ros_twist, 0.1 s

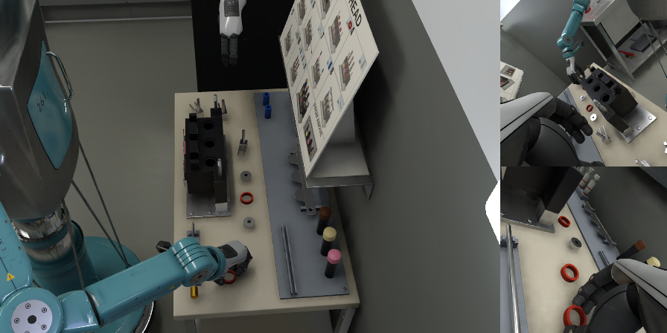R 474 -267 14, 0 0 -100, 79 61 0, 25, tips 15 25 124, 24 64 125, 6 65 125. L 509 226 217, 0 0 -100, 0 100 0, 36, tips 15 -21 124, 24 -72 126, 7 -72 125. Base. Camera 447 -846 1075, 7 64 -77, 100 -9 2

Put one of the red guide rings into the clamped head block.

right_twist: {linear: {x: 0.000, y: 0.000, z: 0.019}, angular: {x: 0.00, y: 0.00, z: 0.00}}
right_gripper: {position: 0.009}
right_thumb: {thumb_x: 0.000, thumb_y: 0.000, thumb_z: 0.000}
right_index: {index_x: 0.000, index_y: 0.000, index_z: 0.000}
right_middle: {middle_x: 0.000, middle_y: 0.000, middle_z: 0.000}
left_twist: {linear: {x: 0.000, y: 0.000, z: 0.000}, angular: {x: 0.00, y: 0.00, z: 0.00}}
left_gripper: {position: 0.036}
left_thumb: {thumb_x: 0.000, thumb_y: 0.000, thumb_z: 0.000}
left_index: {index_x: 0.000, index_y: 0.000, index_z: 0.000}
left_middle: {middle_x: 0.000, middle_y: 0.000, middle_z: 0.000}
cmd_vel: {linear: {x: 0.000, y: 0.000}, angular: {z: 0.00}}
